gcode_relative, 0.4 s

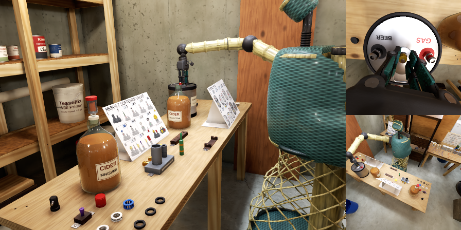R 931 -172 275, 0 0 -100, -5 100 0, 23. Base. Camera -308 1374 564, 64 -72 -27, -76 -65 -4

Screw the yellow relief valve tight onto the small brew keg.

G91 G1 X0.2 Y-0.1 Z0.5 A0.0 B0.0 C-2.0 S12.0
